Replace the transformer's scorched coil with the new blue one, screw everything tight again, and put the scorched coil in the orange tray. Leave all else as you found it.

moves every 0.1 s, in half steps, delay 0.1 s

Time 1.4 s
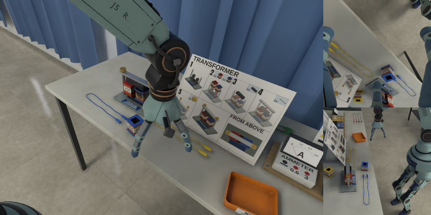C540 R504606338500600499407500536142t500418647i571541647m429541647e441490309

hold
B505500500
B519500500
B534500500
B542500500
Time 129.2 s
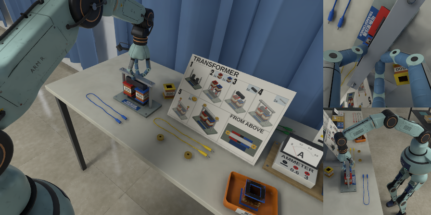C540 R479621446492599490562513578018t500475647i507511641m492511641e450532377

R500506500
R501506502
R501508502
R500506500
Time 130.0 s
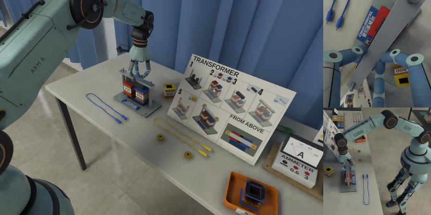C540 R479623446492599490562513578018t500475647i507511641m492511641e450532378

R500498500t500506497i506500502m494500502
R500496500t500494499i517507505m483507505
R500490500t500490500i521508505m479508505
R499474498500496500500t500490500i521508504m479508504
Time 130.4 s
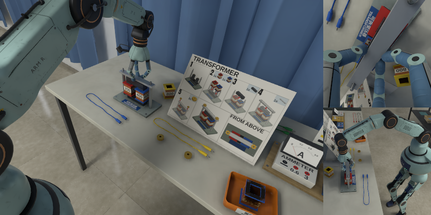C540 R479623446492599490562513578025t500473646i511513642m488513642e450532377

R502456495500488500500t500494500i513503502m486504502
R511442476501464497500t500499500i505500501m495500501
R522440449503440497500m500498500
R533462420504422498500i499499500
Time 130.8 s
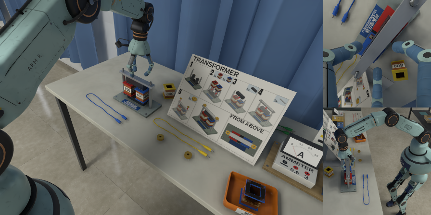C540 R480614444494599490551512585057t500464646i531519647m468519647e449527375

R543494398504412498500
R549520392504410498500
R551538391504408500500
R548552394503408501500
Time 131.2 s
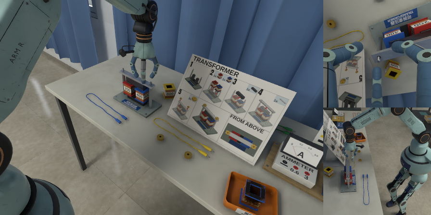C540 R489612424501600492490508599055t500465646i531518647m469517646e449511361

R546560395503408501500
R543566403503416501500
R543572407503428501500
R539582415503454501500
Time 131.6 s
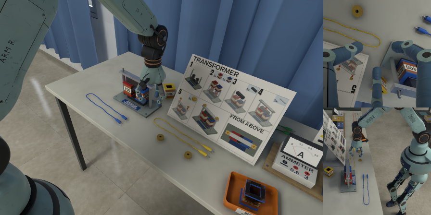C540 R499624401503600497431504572054t500465646i531518647m469517646e453506352

R534586427503478503500
R522576449502492504500
R512558473501498502500
R505532491
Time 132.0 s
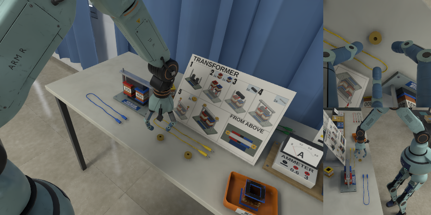C540 R506642386500600499416501554054t500465646i531518647m469517646e463511351

R501510497
R500500500500500500500
hold
hold
R500522500
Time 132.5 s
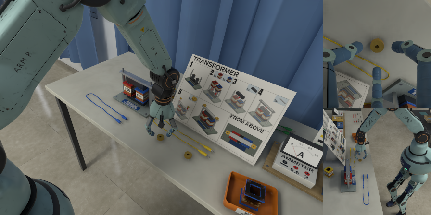C540 R507646384500600500416500554054t500465646i531518647m469517646e465513352

R500542500
R501544502
R503536501
R500520500
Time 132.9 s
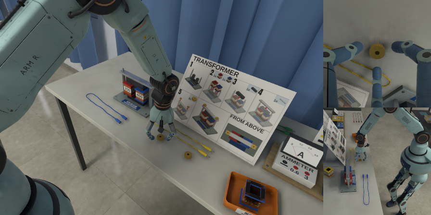C540 R507654385500600500416500554054t500465646i531518647m469517646e469519355

hold
hold
hold
Rt500512500i489494500m510495500
hold
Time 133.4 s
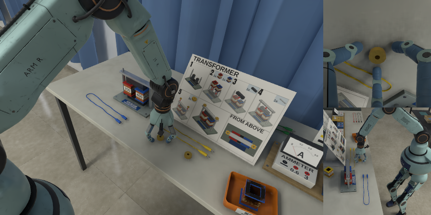C540 R507655384500600500416500554054t500465647i530518647m470517646e469519355

Rt500512500i489493500m510494500
Rt500505500i495497500m509495500
Rt500505500i495497500m504497500
Ri499499500m504498500
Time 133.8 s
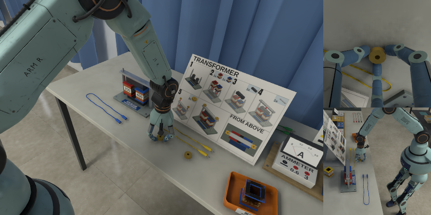C540 R507655384500600500416500554028t500478647i520511647m481511647e469519355

Rt500505498i492495496m505497497
Rt500510495i486492492m512493493
Rt500514493i481489489m517490490
hold
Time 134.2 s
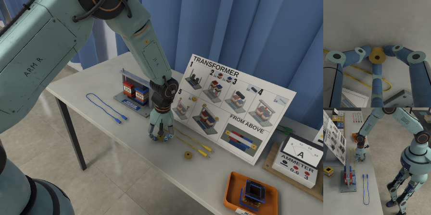C540 R507655384500600500416500554024t500480647i518510646m483510646e469519355

R500494500t500514493m517491491
R500482500i482489490
R496464506500490500500m518491490
R489444516500472500500t500514493i482488489m518490490
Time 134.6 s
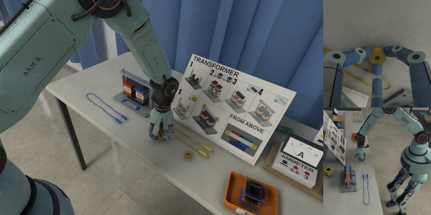C540 R507654385500600500416500554023t500481646i517511646m483510646e468518355

R478428534500452500500i481488489
R464418557500434500500
R455420572500424500500m519490489
R450428581500422500500
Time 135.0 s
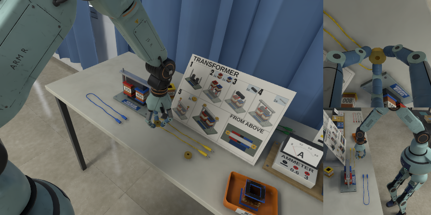C540 R501637394501600500401501516023t500481646i517511646m483510646e457508353

R446432587500422500500
R444438587498422501500
R443444590501422502500
R442448593501420502500
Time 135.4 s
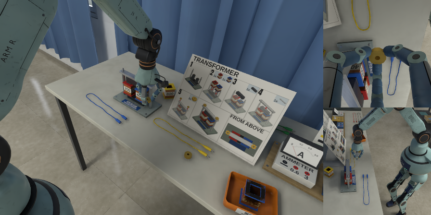C540 R491624410501600499406501465023t500481646i517510646m483510646e450506355

R441452595500424500500
R439456596500430500500
R437462597500446500500
R438468599501468502500
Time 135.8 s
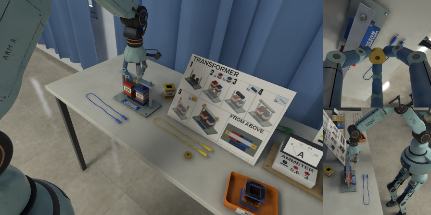C540 R476612434501600499445500417023t500481646i517510646m483510646e442511364

R442478597501486502500
R444492592
R454508575503500501500
R471524548
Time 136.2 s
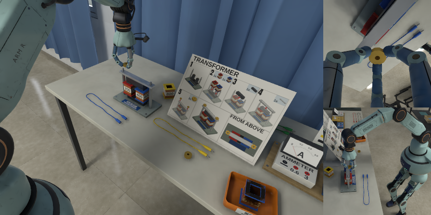C540 R463609454500600499454499411023t500481646i517510646m483510646e438522376

R485526522
R496514506
R501502502
R500500500
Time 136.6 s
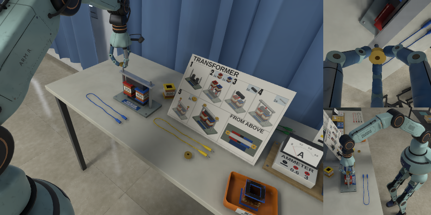C540 R461613459500600500454500411023t500481646i517510646m483510646e438525378

hold
R500504500
R501512502
R501518502
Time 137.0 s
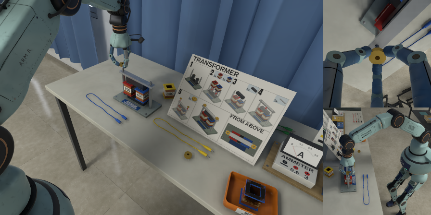C540 R461613459500600500454500411023t500481646i517510646m483510646e438525378

R500518500
R500516500
R500516500
R500512500
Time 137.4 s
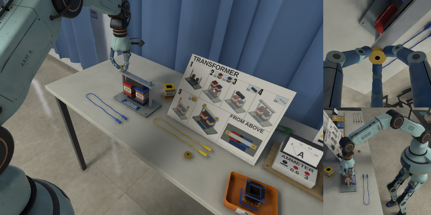C540 R461617459500600500454500411023t500481646i517510646m483510646e438527379

hold
hold
hold
R502500499500522500500
R502500499500548500500
